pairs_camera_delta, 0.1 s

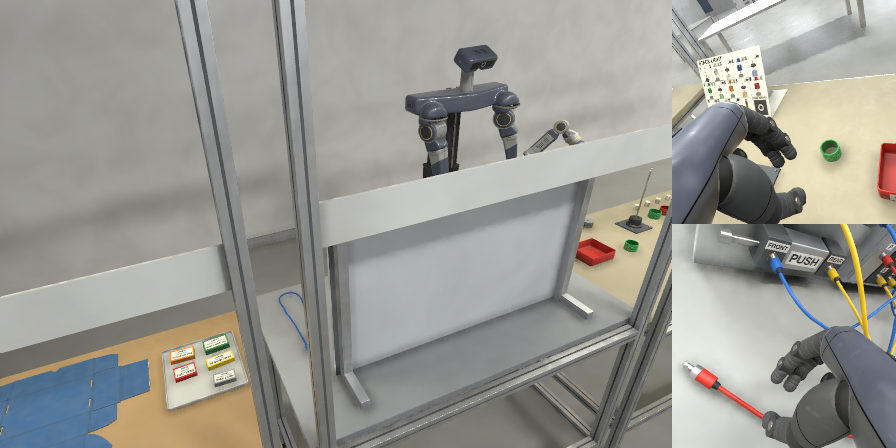R 726 100 1862, 17 89 42, -32 45 -83, 27, tips 15 26 124, 24 68 126, 6 68 125, -10 41 66, -21 39 60. L 1193 -262 2079, 9 98 16, -84 -1 54, 27, tips 15 -26 124, 23 -68 125, 6 -68 126, -10 -41 66, -22 -39 60. Base. Camera 1917, -5 -88 -48

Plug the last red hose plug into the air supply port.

R: position x=+20 y=-1 z=-8 rotation rx=+0.6 ry=+6.7 rz=+4.2 grip=-1 thumb thumb_x=+0 thumb_y=-1 thumb_z=+0 index index_x=+0 index_y=+0 index_z=+0 middle middle_x=+0 middle_y=+0 middle_z=+0 ring ring_x=+0 ring_y=+0 ring_z=+0 little little_x=+0 little_y=+0 little_z=+0 | L: position x=+0 y=+0 z=+0
